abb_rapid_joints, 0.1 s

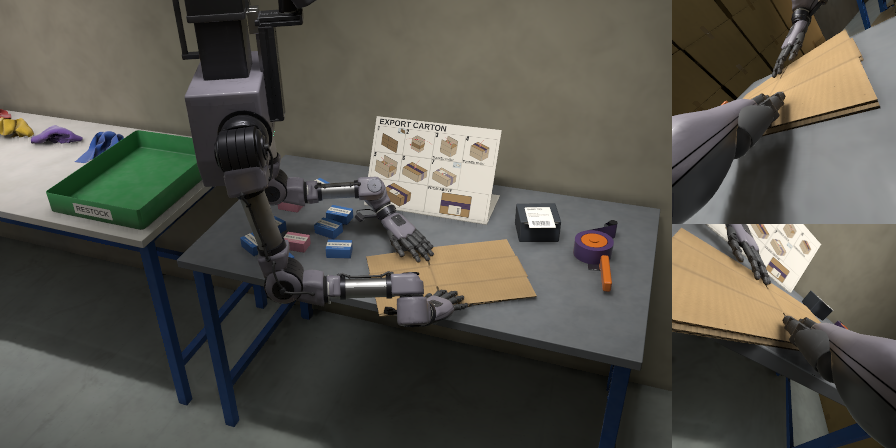R joints 6 6 83 53 -63 -69, 485 -179 751, 15 20 -97, 54 80 25, 31, tips 55 104 74, 30 144 95, 5 155 99, -20 146 97, -44 120 88. L joints -5 1 96 46 -63 -66, 426 144 751, 15 -19 -97, -57 79 -24, 31, tips 55 -104 74, 30 -144 95, 5 -156 99, -20 -146 96, -44 -121 88. Torso joints 510. Base. Camera 292 -1672 2043, -3 84 -54, 100 -1 -7
T_ROB_R: MoveAbsJ [5.6,6.3,83.2,53.1,-63.3,-69.0], vmax, fine, tool0;
T_ROB_R: g_MoveTo 30.9;
T_ROB_R: Set_thumb [55.3,103.9,74.1];
T_ROB_R: Set_index [30.4,144.1,94.6];
T_ROB_R: Set_middle [5.0,155.5,99.4];
T_ROB_R: Set_ring [-20.2,145.7,96.6];
T_ROB_R: Set_little [-43.9,120.4,87.7];
T_ROB_L: MoveAbsJ [-5.2,1.0,95.6,45.8,-62.9,-65.5], vmax, fine, tool0;
T_ROB_L: g_MoveTo 31.0;
T_ROB_L: Set_thumb [55.4,-103.7,74.1];
T_ROB_L: Set_index [30.4,-143.8,95.0];
T_ROB_L: Set_middle [5.0,-155.6,98.6];
T_ROB_L: Set_ring [-20.3,-146.0,96.0];
T_ROB_L: Set_little [-43.9,-120.5,87.6];
Set_torso [510.0];
Set_base [0.0,0.0,0.0];

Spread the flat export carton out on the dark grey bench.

T_ROB_R: MoveAbsJ [7.7,3.9,80.7,48.1,-63.8,-67.0], vmax, fine, tool0;
T_ROB_R: g_MoveTo 15.6;
T_ROB_R: Set_index [30.5,143.1,96.2];
T_ROB_R: Set_middle [5.0,143.5,111.9];
T_ROB_R: Set_ring [-19.2,141.9,100.7];
T_ROB_R: Set_little [-44.6,122.1,85.1];
T_ROB_L: MoveAbsJ [-9.8,-1.5,99.6,42.0,-64.4,-65.8], vmax, fine, tool0;
T_ROB_L: g_MoveTo 16.4;
T_ROB_L: Set_index [29.9,-140.6,99.5];
T_ROB_L: Set_middle [5.0,-145.5,109.7];
T_ROB_L: Set_ring [-19.2,-141.0,101.5];
T_ROB_L: Set_little [-44.6,-122.2,85.1];
Set_torso [509.2];
Set_base [0.1,0.0,0.0];
